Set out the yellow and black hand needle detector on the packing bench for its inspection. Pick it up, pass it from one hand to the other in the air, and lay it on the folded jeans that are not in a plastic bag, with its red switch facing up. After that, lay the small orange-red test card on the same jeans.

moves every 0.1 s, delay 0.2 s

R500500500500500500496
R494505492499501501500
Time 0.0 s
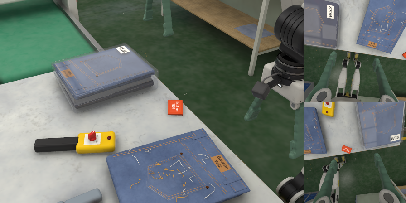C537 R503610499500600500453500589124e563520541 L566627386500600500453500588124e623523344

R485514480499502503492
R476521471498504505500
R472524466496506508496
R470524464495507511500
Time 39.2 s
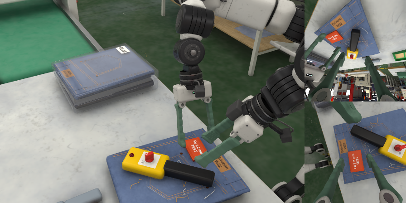C537 R531658420512591460404500471077e532582524 L529641390445581519468500405068e614581317

R505473526e511490523
R505481526
R503490516
R501497505
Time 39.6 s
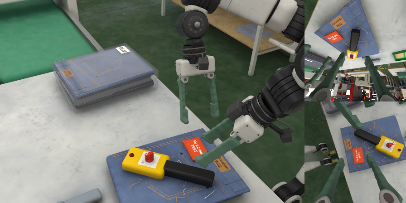C537 R533645429511591460404500471077e536577533 L529641390445581519468500405068e614581317

hold
hold
hold
hold
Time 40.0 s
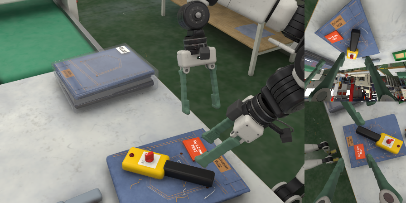C537 R533643431512591461404500471077e537577534 L529641390445581519468500405068e614581317

hold
hold
hold
hold
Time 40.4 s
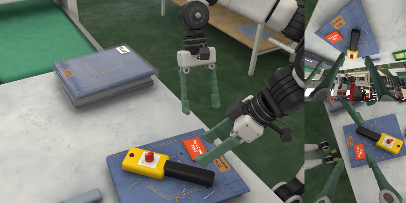C537 R533643432512591461404500471077e537577534 L529641390445581519468500405068e614581317

hold
hold
hold
hold
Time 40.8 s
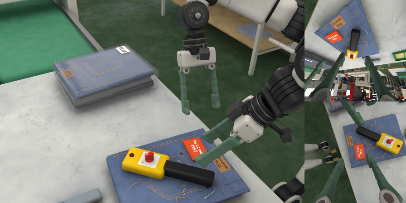C537 R533643432512591461404500471077e537577534 L529641390445581519468500405068e614581317

done
